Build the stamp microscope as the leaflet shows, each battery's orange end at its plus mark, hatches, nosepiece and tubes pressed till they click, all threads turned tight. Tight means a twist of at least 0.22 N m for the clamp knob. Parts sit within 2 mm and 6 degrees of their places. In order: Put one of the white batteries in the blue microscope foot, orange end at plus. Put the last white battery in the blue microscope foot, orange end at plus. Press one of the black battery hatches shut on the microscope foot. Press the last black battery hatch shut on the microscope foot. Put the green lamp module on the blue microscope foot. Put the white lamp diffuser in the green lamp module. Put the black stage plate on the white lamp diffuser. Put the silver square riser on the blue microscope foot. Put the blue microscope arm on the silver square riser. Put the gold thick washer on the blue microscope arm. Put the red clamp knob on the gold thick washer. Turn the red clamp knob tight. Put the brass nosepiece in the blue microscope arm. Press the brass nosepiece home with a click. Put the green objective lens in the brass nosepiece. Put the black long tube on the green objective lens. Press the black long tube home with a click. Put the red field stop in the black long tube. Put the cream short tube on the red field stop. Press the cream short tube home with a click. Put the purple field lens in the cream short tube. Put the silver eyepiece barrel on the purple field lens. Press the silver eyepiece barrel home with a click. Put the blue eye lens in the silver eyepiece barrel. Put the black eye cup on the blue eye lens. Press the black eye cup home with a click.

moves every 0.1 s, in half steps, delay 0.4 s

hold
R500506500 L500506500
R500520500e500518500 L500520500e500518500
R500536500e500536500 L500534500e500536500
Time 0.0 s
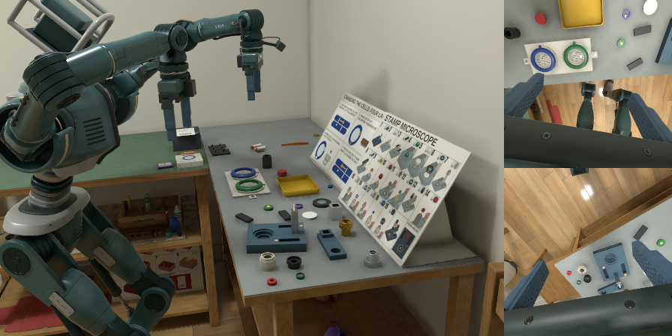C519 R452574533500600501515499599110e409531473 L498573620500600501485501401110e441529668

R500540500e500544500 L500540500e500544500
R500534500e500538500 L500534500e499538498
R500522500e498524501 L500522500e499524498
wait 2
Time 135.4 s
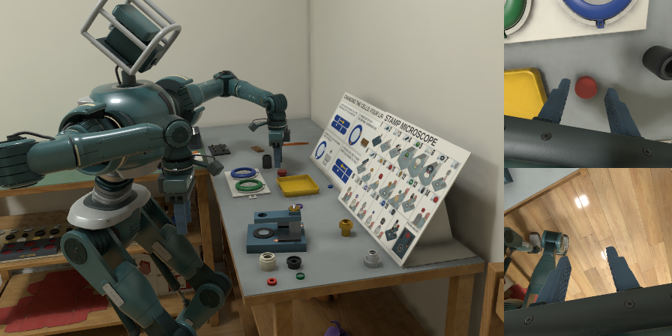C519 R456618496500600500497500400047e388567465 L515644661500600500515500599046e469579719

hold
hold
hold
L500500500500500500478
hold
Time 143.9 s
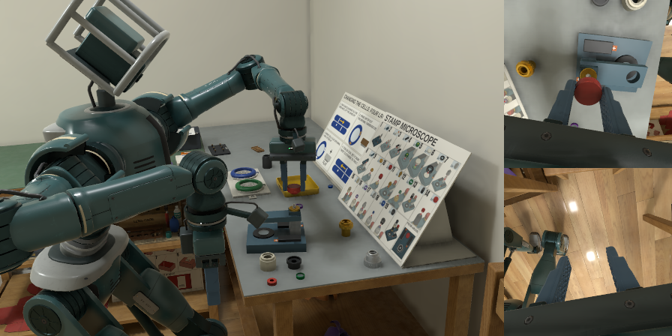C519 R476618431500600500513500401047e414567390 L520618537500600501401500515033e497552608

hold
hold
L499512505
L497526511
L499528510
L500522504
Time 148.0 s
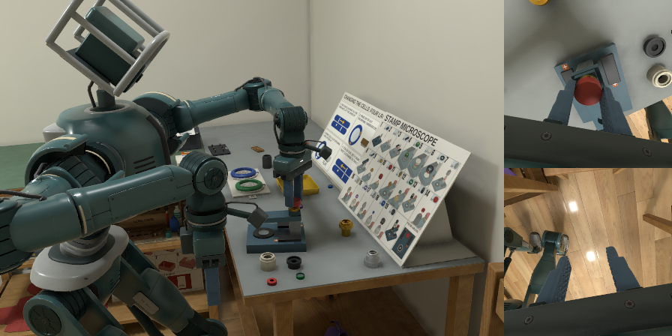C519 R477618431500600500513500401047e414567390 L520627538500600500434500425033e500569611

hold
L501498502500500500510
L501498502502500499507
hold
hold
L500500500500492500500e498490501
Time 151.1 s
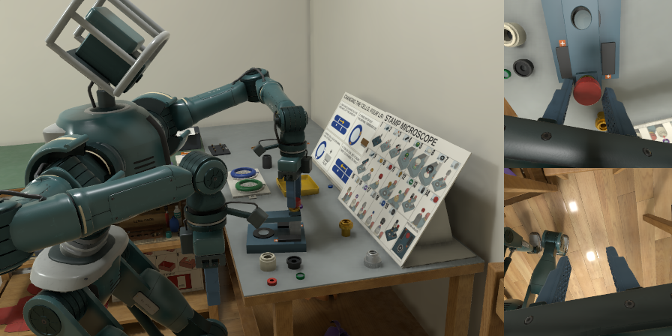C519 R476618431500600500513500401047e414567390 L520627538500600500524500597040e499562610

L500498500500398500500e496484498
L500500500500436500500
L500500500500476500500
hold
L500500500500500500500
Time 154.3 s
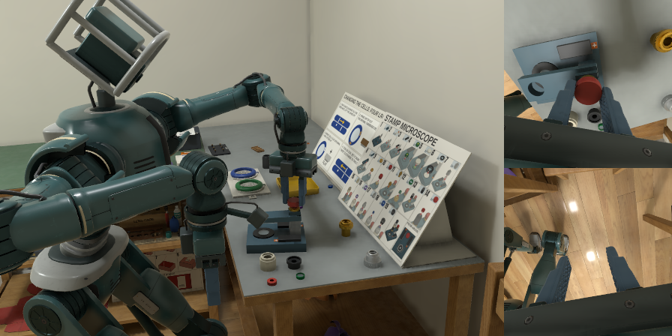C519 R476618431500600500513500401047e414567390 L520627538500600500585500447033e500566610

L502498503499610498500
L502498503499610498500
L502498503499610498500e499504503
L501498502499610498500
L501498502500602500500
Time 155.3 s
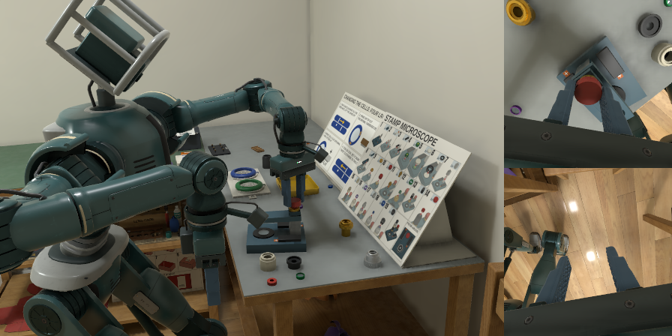C519 R476618431500600500513500401047e414566390 L520627538500600500415500447033e501570611

L501500502500492500507
L500500500500454500500
L500502500500412500500e499490498
L500500500500392500500
L500498500500390500500
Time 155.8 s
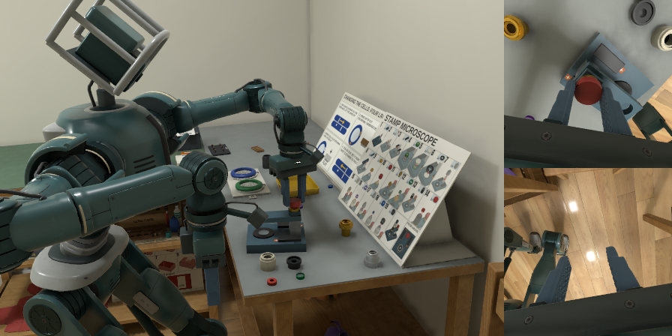C519 R476618431500600500513500401047e414566390 L520627538500600500410501457036e501571611

L500500500500390500500
L500500500500390500500e499490498
L499500498500390500500
L499500498500390500500
L500500500500390500500
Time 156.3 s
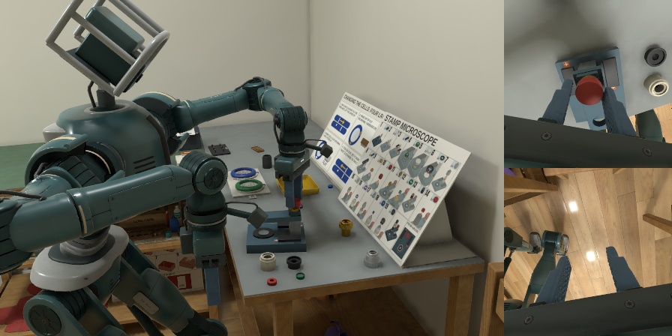C519 R476618431500600500513500401047e414567390 L520627538500600501462501407040e500569611

L500500500499390498500e498490501
L500500500499388498500
L500500500498390501500
L500500500498390501500
L500500500500390500500e497486499
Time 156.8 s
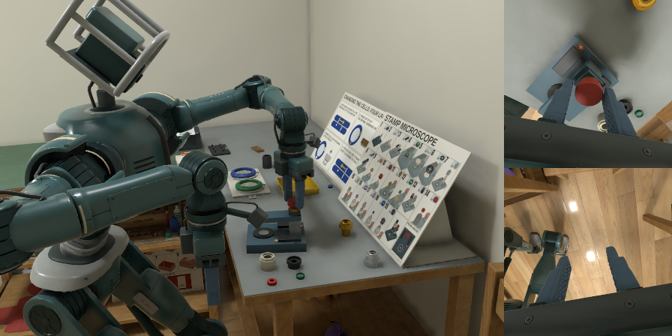C519 R476618431500600500513500401047e414567390 L520627538500600501559501419040e500567610

L500500500500390500500
L500500500500388500500
L500500500500388500500
L500500500500390500500
L499500498500390500500e498486497
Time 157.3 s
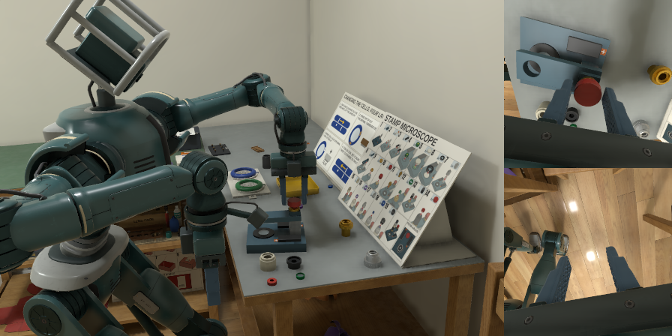C519 R476618431500600500513500401047e414567390 L520627538500600500600500509040e500565610

L500500500500390500500
L500498500500390500500
L500500500500388500500
L500500500500390500500
L500500500500390500500e498484497
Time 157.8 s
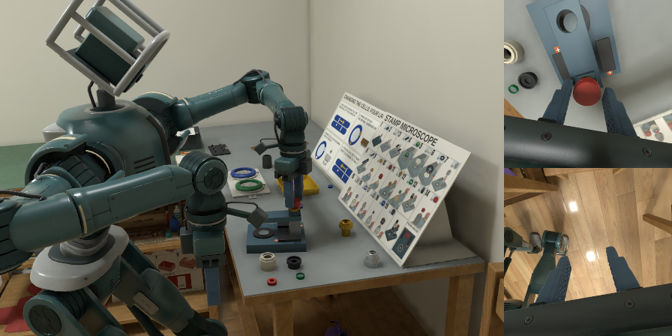C519 R476618431500600500513500401047e414567390 L520627538500600500544500590040e499563610

L500500500500390500500
L500500500500398500500
L500500500500434500500
L500500500500476500500
hold
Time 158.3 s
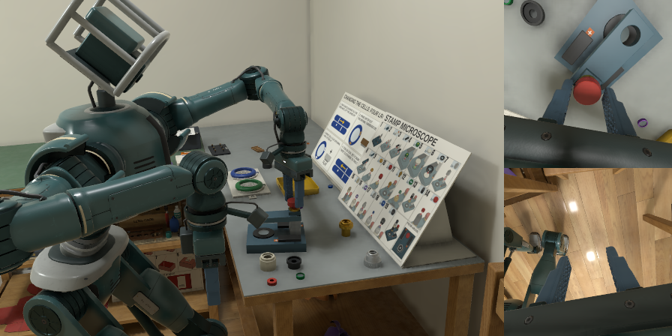C519 R476618431500600500513500401047e414567390 L520627538500600500446500584040e499560610

hold
L500500500500500500484
hold
hold
hold
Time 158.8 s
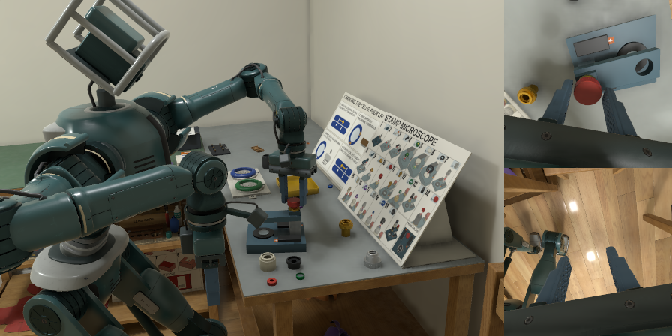C519 R476618431500600500513500401047e414566390 L520627538501600500412500548040e499558609

L500500500500524500500
L500500500500568500500
L500500500500600500500
L498500501500610500500e499504503
L498500501500612500500
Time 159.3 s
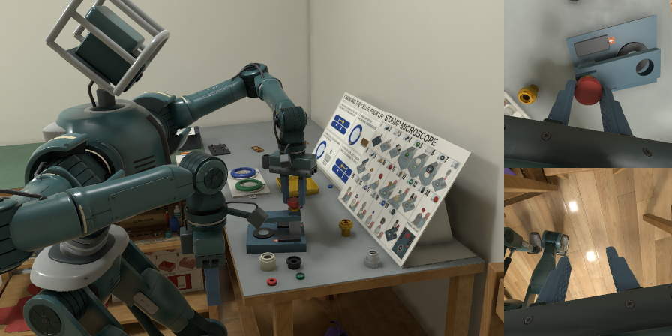C519 R476618431500600500513500401047e414566390 L520627538501600500413501550033e499558609

L498500501500612500500
L498500501500610500500
L498500501502610499500
L499500503502610499500
L499500503500610500500e501508502
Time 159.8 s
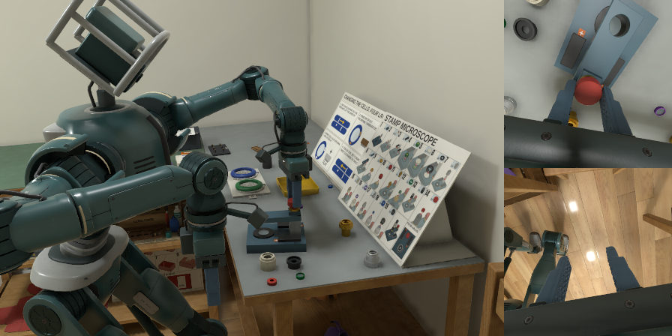C519 R476618431500600500513500401047e414567390 L520627538500600500487500599033e499560610

L499498503502610499500
L499498503502612499500
L499498503502612499500
L499498503502610499500e500502500
L500498504502610499500
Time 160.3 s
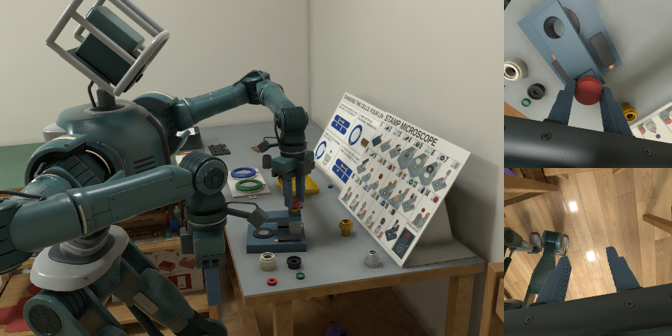C519 R476618431500600500513500401047e414567390 L520627538500600500578500562033e500564610

L500498504501610497500
L500498504501612497500
L500498504501610497500e499502503
L502498503499610498500
L502498503499610498500
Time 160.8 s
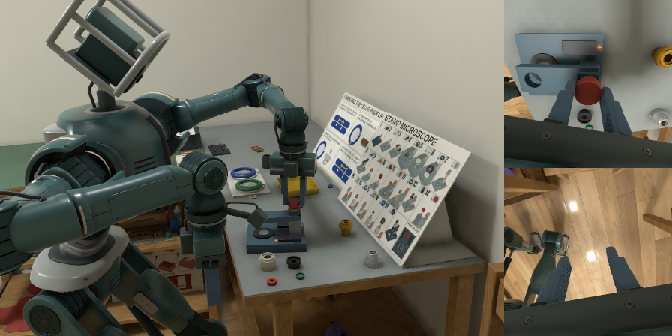C519 R476618431500600500513500401047e414567390 L520627538499600500594501465033e500566610

L502498503499610498500
L502498503499610498500e499504503
L502498503499610498500
L501498502499610498500
L501498502500610500500e499502503
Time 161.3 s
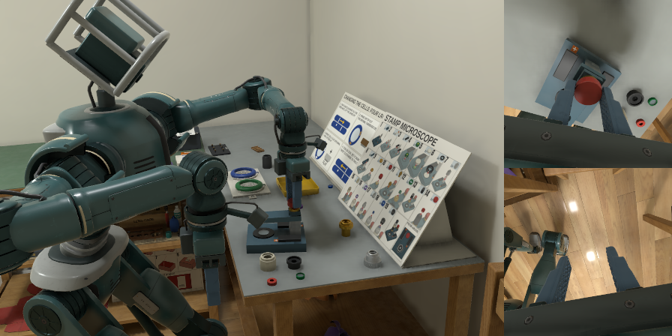C519 R476618431500600500513500401047e414567390 L520627538500600501519501402033e500568610

L501498502500612500500
L501498502500586500500
L501498502500542500500
hold
hold
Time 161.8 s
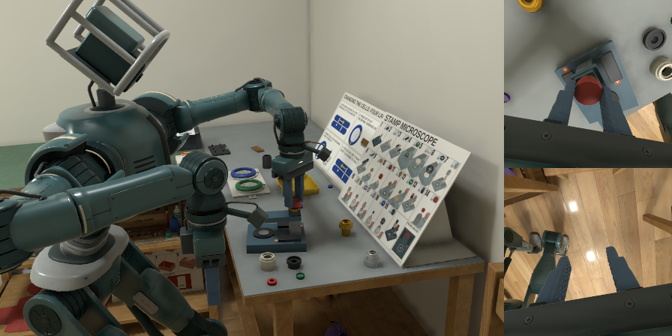C519 R476618431500600500513500401047e414566390 L520627538500600501425501433033e501570611

L501498502500498500510
L501500502500492500507
L501500502500454500500
L500500500500412500500
L499500498500392500500e499488498
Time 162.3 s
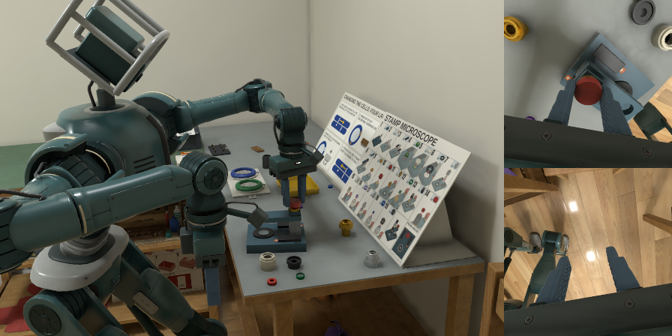C519 R476618431500600500513500401047e414566390 L520627538501600500409501458033e501570611

L499500498500390500500
L500500500500390500500
L500500500498392501500
L500500500500392500500
L500500500500390500500e498490501
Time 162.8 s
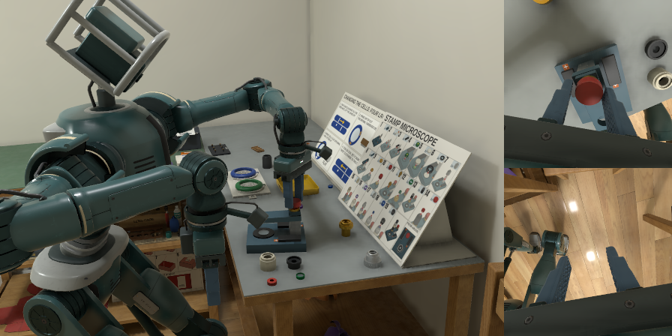C519 R476618431500600500513500401047e414567390 L520627538501600501453501412040e500569611

L500500500500388500500
L500500500500388500500
L500500500500390500500
L500500500499390498500e497486499
L500500500500390500500
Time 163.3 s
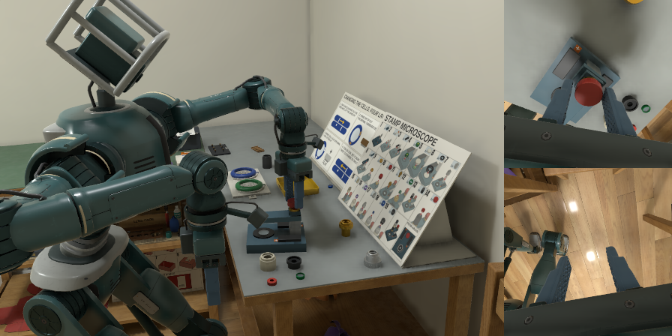C519 R476618431500600500513500401047e414567390 L520627538500600501550501413040e500568610

L500498500500390500500
L500500500500390500500
L500500500500390500500
L500500500500390500500
L500500500500390500500e498484497
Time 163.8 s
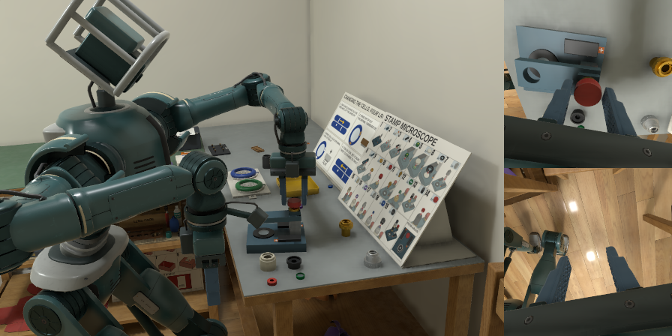C519 R476618431500600500513500401047e414567390 L520627538500600500600500497040e500565610

L499500498500390500500
L499500498500390500500
L500500500500390500500
L500500500500390500500
L500500500500392500500
